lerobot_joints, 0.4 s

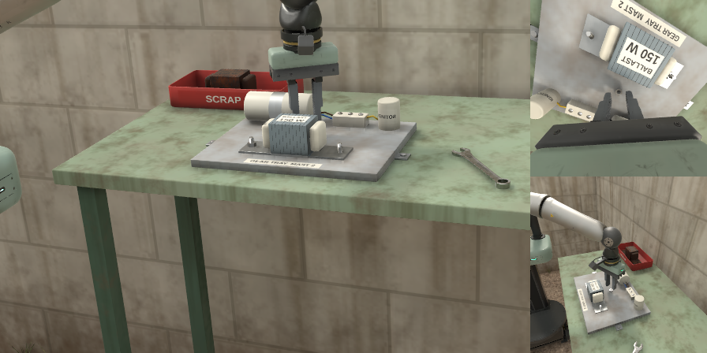R joints -25 60 35 60 -33 69 -63, 546 449 931, 0 0 -100, -86 -50 0, 26. Torso joints 544. Camera 1071 -877 1388, -39 84 -37, 92 39 -8
{"j1.pos": -25.3, "j2.pos": 60.5, "j3.pos": 35.3, "j4.pos": 59.6, "j5.pos": -32.6, "j6.pos": 68.9, "j7.pos": -62.6, "grip.pos": 23, "t1.pos": 544.5}

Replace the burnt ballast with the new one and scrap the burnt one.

{"j1.pos": -25.4, "j2.pos": 61.7, "j3.pos": 34.7, "j4.pos": 60.3, "j5.pos": -33.0, "j6.pos": 67.0, "j7.pos": -62.2, "grip.pos": 23, "t1.pos": 544.5}
